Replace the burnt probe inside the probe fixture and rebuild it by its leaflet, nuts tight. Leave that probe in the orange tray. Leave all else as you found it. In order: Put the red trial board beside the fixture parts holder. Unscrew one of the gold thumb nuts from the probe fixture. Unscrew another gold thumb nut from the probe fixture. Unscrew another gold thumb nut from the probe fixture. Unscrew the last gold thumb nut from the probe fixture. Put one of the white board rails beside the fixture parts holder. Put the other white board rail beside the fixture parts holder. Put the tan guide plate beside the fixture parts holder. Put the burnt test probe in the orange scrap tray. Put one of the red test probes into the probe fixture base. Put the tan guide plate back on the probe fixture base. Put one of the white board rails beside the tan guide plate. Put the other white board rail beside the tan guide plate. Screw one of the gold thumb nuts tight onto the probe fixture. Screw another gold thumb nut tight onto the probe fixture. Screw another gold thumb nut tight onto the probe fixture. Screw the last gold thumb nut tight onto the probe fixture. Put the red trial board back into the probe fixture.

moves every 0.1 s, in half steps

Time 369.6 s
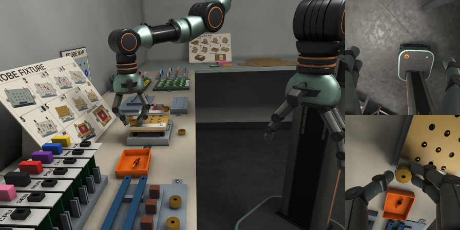C520 R465564424500600500596500528027t500478646i512521647m488522647e530490469 L561556355500600500440500580126t500575645i512426647m488426647e624512402

R502498502500472500500
hold
hold
Rt500504500i500497500m500496500
Rt500505500i500495500m500494500
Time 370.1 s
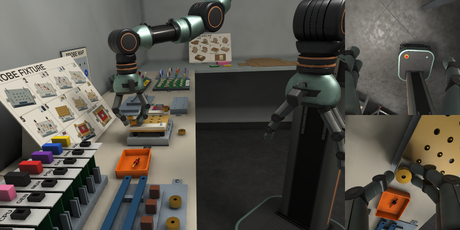C520 R465564424500600500592500540024t500479646i512520647m488520647e530490469 L561556355500600500440500580126t500575645i512426647m488426647e624512402

Rt500505500i500495500
R504496501500504502500t500503499i500498499m500498499
R504496501500512502500t500512495i500492497m500492497
R504498501500526500500t500520490i500486494m500485493
